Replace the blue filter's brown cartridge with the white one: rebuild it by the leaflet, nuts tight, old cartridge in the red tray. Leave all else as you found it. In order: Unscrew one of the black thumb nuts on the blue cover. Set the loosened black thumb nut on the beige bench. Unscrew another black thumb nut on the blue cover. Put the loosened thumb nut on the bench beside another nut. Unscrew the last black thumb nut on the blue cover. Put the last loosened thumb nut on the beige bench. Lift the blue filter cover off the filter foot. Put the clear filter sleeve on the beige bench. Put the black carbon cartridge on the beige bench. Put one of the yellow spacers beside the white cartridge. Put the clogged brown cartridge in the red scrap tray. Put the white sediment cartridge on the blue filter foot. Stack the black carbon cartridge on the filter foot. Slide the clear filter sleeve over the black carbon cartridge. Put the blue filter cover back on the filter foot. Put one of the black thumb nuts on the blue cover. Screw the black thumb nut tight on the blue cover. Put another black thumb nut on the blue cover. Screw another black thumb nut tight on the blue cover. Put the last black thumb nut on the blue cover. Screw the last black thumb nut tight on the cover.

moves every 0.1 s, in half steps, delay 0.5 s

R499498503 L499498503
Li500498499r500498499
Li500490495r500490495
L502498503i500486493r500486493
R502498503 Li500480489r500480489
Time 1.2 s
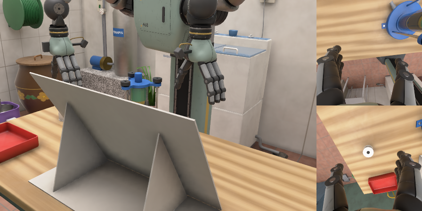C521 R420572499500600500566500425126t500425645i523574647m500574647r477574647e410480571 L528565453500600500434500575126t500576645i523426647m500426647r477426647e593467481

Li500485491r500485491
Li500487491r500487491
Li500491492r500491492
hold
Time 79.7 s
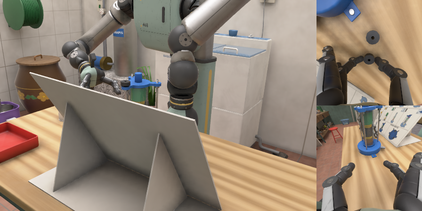C521 R455586504557534426421500439071t500455645i523601630m500543647r477602629e403571632 L516605430500600500598500519025t500522645i523411640m500479647r477420644e567485458

L501496502i500488491r500484490
L501490502i500492494r500487491
L501482502i500492494r500491493
L497466502500506500500
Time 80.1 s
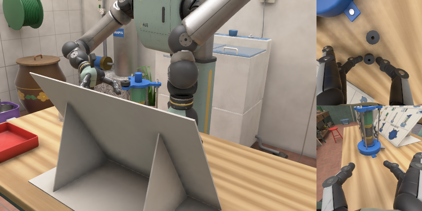C521 R455586504557534426421500439071t500455645i523601630m500543647r477602629e403571632 L516605430500600500598500519032t500526645i523411640m500476647r477421645e567485458

L493450499500512500500i500497497r500498498
L486432496500520500500r500499499
L483422494500528500500
L479414491500534500500r500497497
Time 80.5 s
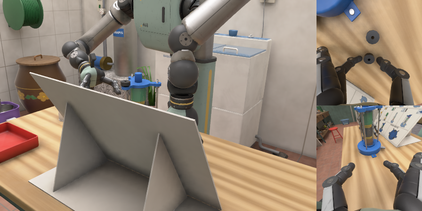C521 R455586504557534426421500439071t500455645i523601630m500543647r477602629e403571632 L516604430500600500598500519034t500527645i523402633m500475647r477404634e567484458

L476412490500536500500
L475412491501538497500
L475412491501538497500
L475412491500538500500
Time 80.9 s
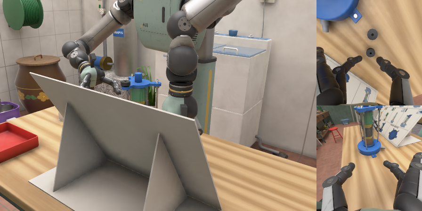C521 R455586504557534426421500439071t500455645i523601630m500543647r477602629e403571632 L514595429500600500599500510034t500527645i523398630m500475647r477399631e568479461

L476414493500538500500
L474420498500538500500e477476513
L469430506500538500500e483490503
L463448523500538500500e478488505
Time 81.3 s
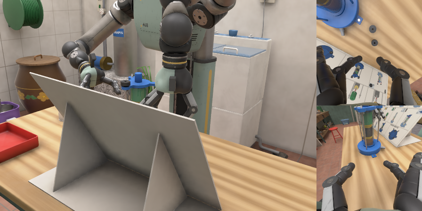C521 R455586504557534426421500439071t500455645i523601630m500543647r477602629e403571632 L509576427500600500599500483034t500527645i523398629m500475647r477399631e565469466

L456466540500536500500e477490504
L450482558500536500500e477498499
L446494567502538499500e472496499
L443500571500538500500e470500496
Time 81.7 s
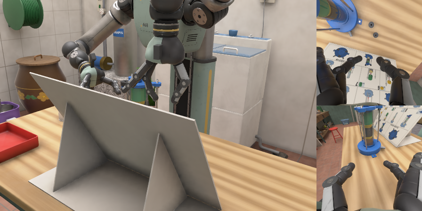C521 R455586504557534426421500439071t500455645i523601630m500543647r477602629e403571632 L504558425500600500590500456034t500527645i523398629m500475647r477399631e561460471

L442500569500536500500e469502494
L450498562500534500500e469498497
L458498553501528502500e470502496
L471498539501520502500e480508493
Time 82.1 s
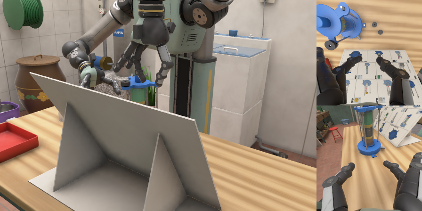C521 R455586504557534426421500439071t500455645i523601630m500543647r477602629e403571632 L494550433500600500574500433034t500527645i523398629m500475647r477399631e558459471

L485498522502512499500e486510492
L494498510e490506494
Le496502497
hold
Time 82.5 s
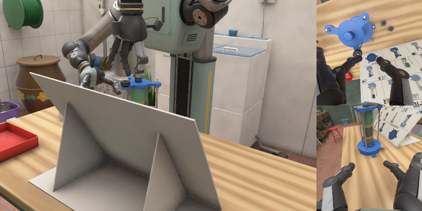C521 R455586504557534426421500439071t500455645i523601630m500543647r477602629e403571632 L482550447501600499553499415034t500527645i523398629m500475647r477399631e551458471

L502498503
hold
hold
hold
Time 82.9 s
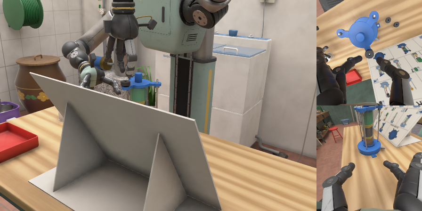C521 R455586504557534426421500439071t500455645i523601630m500543647r477602629e403571632 L478550453501600500543500410034t500527645i523398629m500475647r477399631e549459470

L500508500
L500520500
L502526499
L501526502t500499500m500502500r500498498
L501520502t500496500m500505500
L501514502
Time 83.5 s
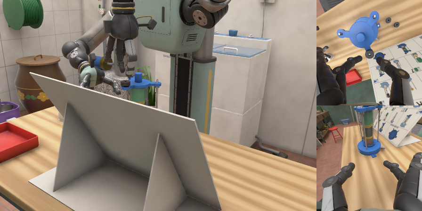C521 R455586504557534426421500439071t500455645i523601630m500543647r477602629e403571632 L478550453501600500543500410034t500527645i523398629m500475647r477399631e549459470

Lt500496500m500505500
Lt500496500m500504500
Lt500496500
L501498502499494503500t500499500m500503499
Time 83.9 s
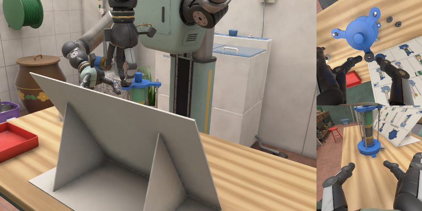C521 R455586504557534426421500439071t500455645i523601630m500543647r477602629e403571632 L478556452501600500544500410033t500526645i523398629m500476647r477400631e548461468

L501498502499462503500t500492497i500503503m500515494r500499499
L501498502498426501500t500484494i500506505m500526488r500502502
L501498502500408500500t500481492m500529486r500505504
L501498502500404500500i500506505r500507505
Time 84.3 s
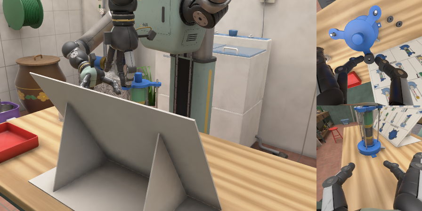C521 R455586504557534426421500439071t500455645i523601630m500543647r477602629e403571632 L477558452501600500544500410024t500522645i523398629m500480647r477400632e548462468

L501498502500404500500t500481492i500506505m500529486r500507505
L502498503500404500500i500507505m500528487r500507505
L502498503500406500500i500507505r500507504e500518488
L502498503500406500500
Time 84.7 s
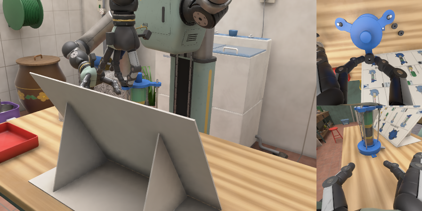C521 R455586504557534426421500439071t500455645i523601630m500543647r477602629e403571632 L477558452500600500573500432020t500520644i523401633m500483646r477402633e549463467

L502498503500406500500t500482493i500504503m500527487r500504502e496498500
L502496503499404498500t500487495i500502501m500521491r500502501
L502498503499404498500t500495499i500500499m500508498r500499500
L502498503500412500500t500501500i500498499m500501500r500498499
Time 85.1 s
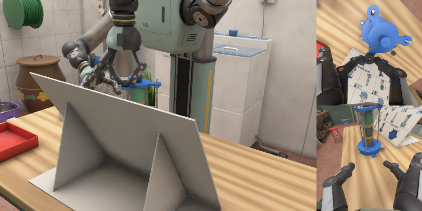C521 R455586504557534426421500439071t500455645i523601630m500543647r477602629e403571632 L477558452500600500600500497019t500520644i523409638m500483646r477410639e549466465

L502498503498444501500i500497498m500499500
L500498504500486500500t500501500i500497498
L499498503500542500500t500501499i500496497m500500499
L501500502500588500500t500503500m500499500
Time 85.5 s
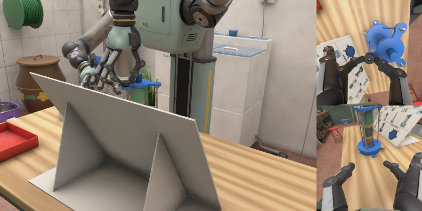C521 R455586504557534426421500439071t500455645i523601630m500543647r477602629e403571632 L478558452500600500578500563020t500520644i523413641m500482646r477415642e549467464

L501498502500608500500t500504500m500498500
L501498502500610500500t500504500
L501498502500610500500t500502500m500498499r500499499e493490508
L501498502500610500500i500489493m500498500r500492495
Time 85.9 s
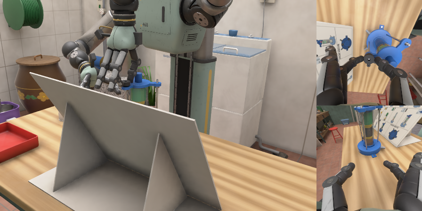C521 R455586504557534426421500439071t500455645i523601630m500543647r477602629e403571632 L478557452500600500558500581024t500522644i523415642m500480647r477413641e550468463

L501498502500610500500i500490493m500498500r500488492
L501496502500612500500t500500501i500484487m500501501r500486489e495488507
L502498503500612500500t500496501i500488490m500504501e498504497
L501500502500602500500
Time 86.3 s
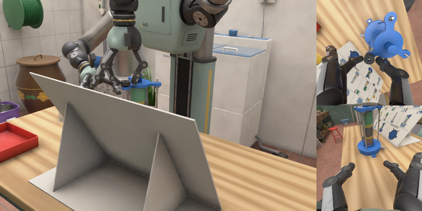C521 R455586504557534426421500439071t500455645i523601630m500543647r477602629e403571632 L478558452500600500599500516029t500525644i523415642m500478646r477413641e549465466

L501500502500564500500t500495500m500505500
L501496502500516500500t500499499m500502499
L501498502500458500500t500492497i500497498m500514495r500498498
L501498502500412500500t500484494i500501500m500524489r500501501
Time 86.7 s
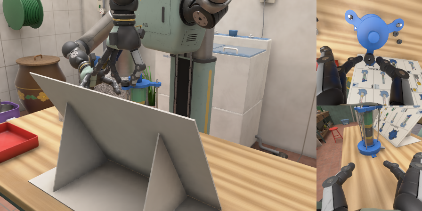C521 R455586504557534426421500439071t500455645i523601630m500543647r477602629e403571632 L478557452500600500578500438031t500526645i523405636m500477647r477402633e548462468

L501498502500392500500t500479492i500504503m500531485r500504503
L501498502498388501500t500480492i500506505r500506504
L501496502498388501500t500480492i500506505m500531485r500506504
L501496502500388500500t500481492i500507505m500530486r500507504
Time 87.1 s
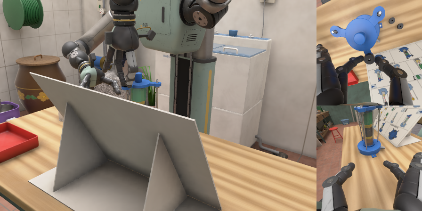C521 R455586504557534426421500439071t500455645i523601630m500543647r477602629e403571632 L478557452500600500553500415025t500523645i523401633m500480647r477401633e548462468

L501496502500390500500m500529486r500507504
L502496503500390500500t500486495i500502502m500522491r500504503
L502496503500388500500t500495499i500498499m500508498r500498499
L502496503500396500500t500501500i500496498m500499500r500495497
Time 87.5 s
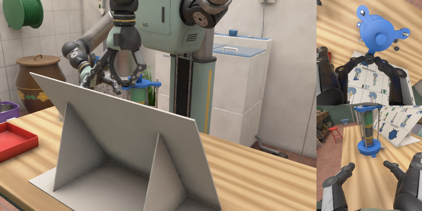C521 R455586504557534426421500439071t500455645i523601630m500543647r477602629e403571632 L478558452499600500598500479020t500520644i523404635m500482646r477407637e549465466

L502498503500436500500
L501498502500484500500
L501498502500542500500t500501499m500500499e493500499
L499498503500588500500t500503500m500498500
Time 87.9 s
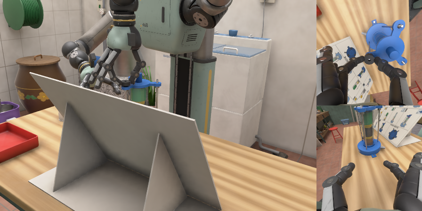C521 R455586504557534426421500439071t500455645i523601630m500543647r477602629e403571632 L478558452500600500582500558021t500520644i523410639m500482646r477413640e550467464

L502498503500606500500t500504500m500497500
L502498503500610500500
L501498502500610500500t500502500i500495496m500498500r500496497
L501498502500612500500i500492494r500493495e492490507
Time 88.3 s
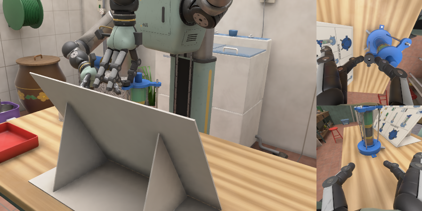C521 R455586504557534426421500439071t500455645i523601630m500543647r477602629e403571632 L478557452500600500558500581024t500522645i523408638m500480647r477408638e550469463

L501498502500610500500m500499500r500492494
L501500502500610500500t500499500i500491492m500502500r500492494
L501498502500610500500t500496500m500505500
L501496502500604500500e497502499
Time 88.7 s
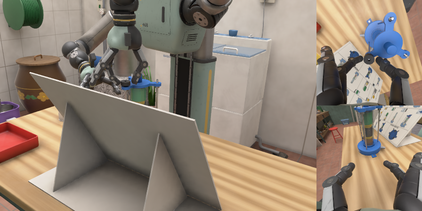C521 R455586504557534426421500439071t500455645i523601630m500543647r477602629e403571632 L478557452500600500599500516030t500525645i523408638m500477647r477408638e550466465

L501498502500566500500t500496500m500505500
L501500502500514500500t500496500
L501498502500456500500t500494498i500497497m500511496r500500499
L501498502500412500500t500487495i500499500m500522490r500503502
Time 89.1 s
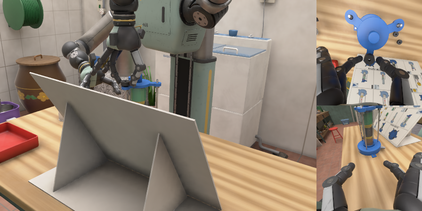C521 R455586504557534426421500439071t500455645i523601630m500543647r477602629e403571632 L478558452500600500578500438031t500526645i523402633m500477647r477399630e549463467

L501498502498394501500t500480492i500503502m500530485r500506505
L501498502498388501500t500481492i500505504r500506505
L501498502500390500500t500480492i500506505m500530486r500504503
L501496502500390500500t500481492i500507505r500504502
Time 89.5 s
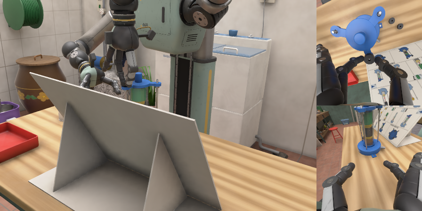C521 R455586504557534426421500439071t500455645i523601630m500543647r477602629e403571632 L478557452500600500554500416024t500522645i523402633m500481647r477399631e549463467

L501496502500388500500i500505503r500503502
L502498503500388500500t500485495i500502501m500523490
L502498503500390500500t500495498i500498498m500508497r500499499
L502498503500396500500t500501500i500497498m500499500r500498499
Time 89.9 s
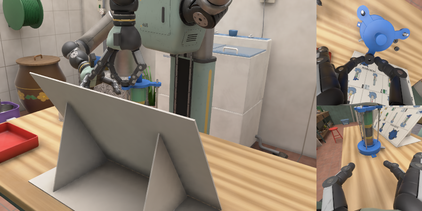C521 R455586504557534426421500439071t500455645i523601630m500543647r477602629e403571632 L477558452499600500598500479020t500520644i523405636m500483646r477407637e549466465

L502498503500436500500i500498499
L502498503500476500500t500501500
Lt500501500i500499500m500500499
L501498502t500503500m500498500
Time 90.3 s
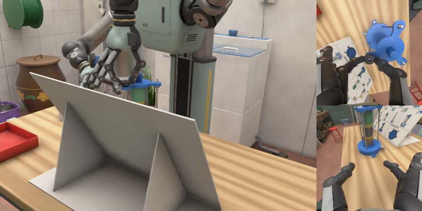C521 R455586504557534426421500439071t500455645i523601630m500543647r477602629e403571632 L477557452500600500581500558020t500521644i523411639m500482646r477410639e550468464

Lt500504500
L501498502500508500500t500503500m500498500
L501498502500546500500t500501500i500497497m500498500r500497498
L501498502500588500500i500493494m500498500r500495496
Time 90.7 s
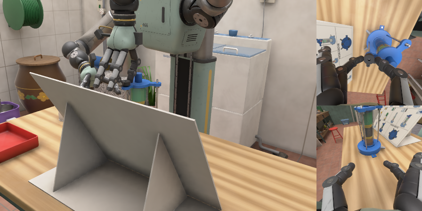C521 R455586504557534426421500439071t500455645i523601630m500543647r477602629e403571632 L478557452499600500553500585024t500522644i523408638m500480646r477408638e550470463

L500498504500606500500i500492494r500492493
L500498504500610500500t500501500m500499500
L501498502500610500500i500495496r500493494
L501498502500612500500i500496497e495488507
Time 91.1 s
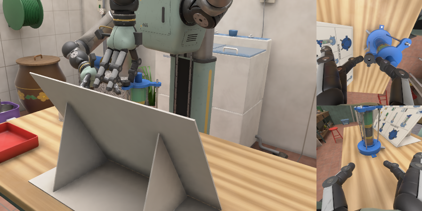C521 R455586504557534426421500439071t500455645i523601630m500543647r477602629e403571632 L478557452499600500558500581029t500525644i523408638m500478646r477408638e550469463

L501498502500610500500i500496497r500494495
L503498501500610500500t500499500i500495495m500501500r500495495
L501498502501612502500t500496500m500504500e495490507
L501498502500602500500e498504497
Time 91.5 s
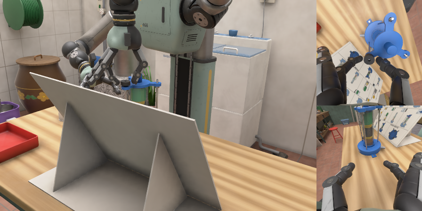C521 R455586504557534426421500439071t500455645i523601630m500543647r477602629e403571632 L478557452500600500599500516031t500526644i523403634m500476646r477404635e549466465

L501498502500564500500m500504500
L501498502500516500500t500496500m500504500
L501498502498458501500t500501500m500501500
L501498502498412501500t500493498i500497498m500512496r500497498
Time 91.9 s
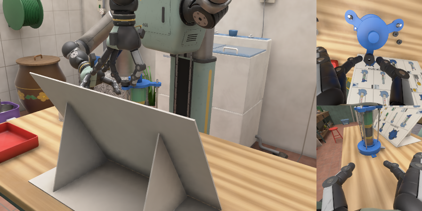C521 R455586504557534426421500439071t500455645i523601630m500543647r477602629e403571632 L478557452500600500578500438031t500526644i523401632m500476646r477400631e548463467

L501498502500392500500t500486495i500501500m500523490r500501500
L501498502500388500500t500480492i500504503m500530485r500504503
L501498502500388500500i500506505m500528486r500506505
L501498502500390500500t500481493i500507505m500529486r500506505
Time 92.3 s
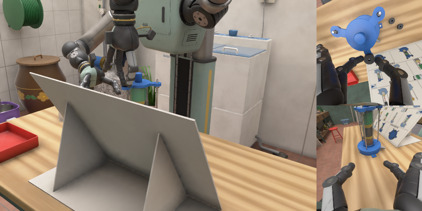C521 R455586504557534426421500439071t500455645i523601630m500543647r477602629e403571632 L478557452500600500554500416025t500522645i523402633m500480647r477402633e549463467

L501498502500388500500t500481492i500507505r500507505
L501496502500390500500t500486495i500504503m500523491r500504503
L501496502500388500500t500495499i500498498m500508498r500499499e496498500
L501498502500396500500t500501500i500495497m500500499r500495496
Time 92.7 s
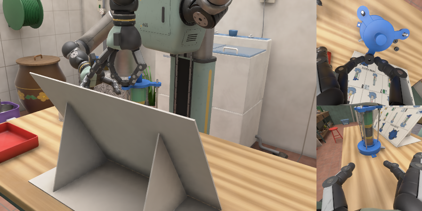C521 R455586504557534426421500439071t500455645i523601630m500543647r477602629e403571632 L478557452500600500598500479020t500520644i523404634m500483646r477403634e549466465

L502498503500436500500m500499500r500496497
L502498503500484500500t500501499
L501498502500542500500m500500499
L501498502500588500500t500503500m500499500
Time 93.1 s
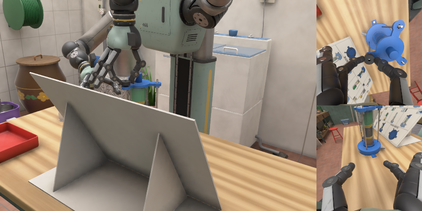C521 R455586504557534426421500439071t500455645i523601630m500543647r477602629e403571632 L477557452500600500582500558020t500520644i523410639m500482646r477409639e550468464

L501498502498608501500t500503500m500498499
L502498503498610501500e494492506
L502498503500610500500m500499500
L501500502500610500500i500497498m500498500r500497497e491492505
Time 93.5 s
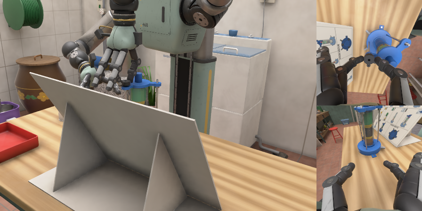C521 R455586504557534426421500439071t500455645i523601630m500543647r477602629e403571632 L478557452499600500558500581024t500522644i523405636m500480646r477406637e550468464

L501498502500610500500t500501501i500495496m500498501r500496496
L501498502500612500500t500500501i500493494m500500501r500492493
L501498502500610500500t500497501m500503501e493496504
L501498502500604500500t500496500e495508496
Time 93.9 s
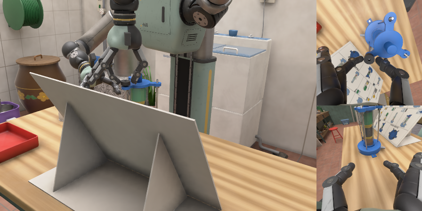C521 R455586504557534426421500439071t500455645i523601630m500543647r477602629e403571632 L478557452499600500599501516028t500525644i523405636m500478645r477405636e550465466

L501498502500564500500t500495500m500505500
L501498502500516500500t500498500m500501500
L501498502500458500500t500493498i500501501m500512496r500499499
L501498502500412500500t500485494i500504504m500523490r500502501
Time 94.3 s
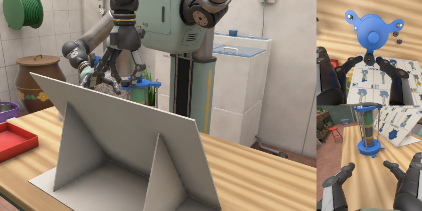C521 R455586504557534426421500439071t500455645i523601630m500543647r477602629e403571632 L478557452500600500578500438030t500525645i523400631m500477646r477404635e549462468

L501498502499392498500t500479491i500507506m500531485r500505504
L501498502497390499500t500481492i500508506m500529486r500506505
L501498502498388501500t500480492i500507505m500529486r500505503
L501496502500390500500i500506505r500503502
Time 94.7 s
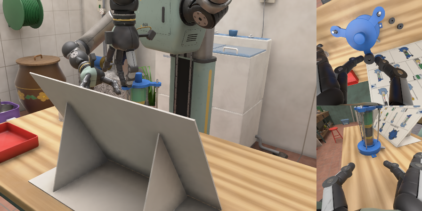C521 R455586504557534426421500439071t500455645i523601630m500543647r477602629e403571632 L478557452500600500554500416025t500522645i523398629m500479647r477400631e549463467

L501496502500388500500i500507504r500502502
L501498502500390500500t500485494i500505503m500523490r500503502
L502496503500388500500t500495498i500500499m500508497r500501501e498504497
L502496503500396500500t500501500i500495497m500500501r500498499e497496502
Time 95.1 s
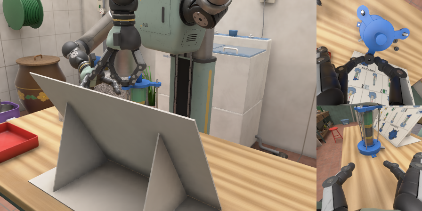C521 R455586504557534426421500439071t500455645i523601630m500543647r477602629e403571632 L478557452500600500598500479020t500520644i523405636m500482646r477407638e549465466

L502498503498434501500m500499500r500497498
L501498502500484500500t500501500r500496497
L501498502500542500500t500501500m500500499
L501498502500588500500t500503500m500498499
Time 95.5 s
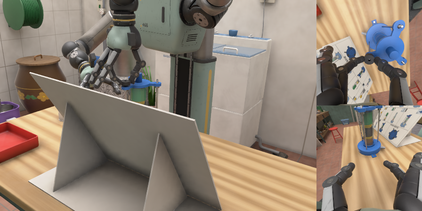C521 R455586504557534426421500439071t500455645i523601630m500543647r477602629e403571632 L478557452500600500582500558020t500520644i523412640m500482646r477412640e550468464

L502498503500608500500t500503500r500496497
L502498503500610500500r500496497e493494504
L501498502500612500500i500498499m500499500
L501500502500610500500i500495496m500498501r500493495
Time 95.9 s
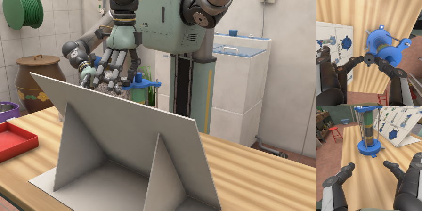C521 R455586504557534426421500439071t500455645i523601630m500543647r477602629e403571632 L478557452500600500558500582024t500522644i523407637m500480646r477411640e550467464

L501498502500612500500t500501500i500493494
L501496502500612500500t500499501i500492493m500500501r500487490e493488508
L499498503500610500500t500496500i500494495m500504500e495504496
L501498502500604500500
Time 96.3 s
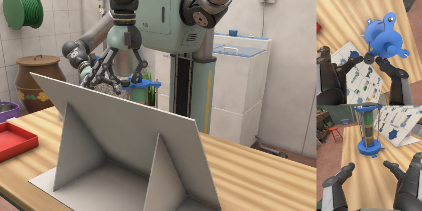C521 R455586504557534426421500439071t500455645i523601630m500543647r477602629e403571632 L478557452500600500599500516029t500525644i523407637m500478646r477411640e549465466

L501498502500564500500t500495500m500505500
L501498502500516500500t500497499m500504499e496504497
L501498502500458500500t500490496i500503503m500516494r500501500
L501498502500412500500t500482493i500506505m500526488r500504503
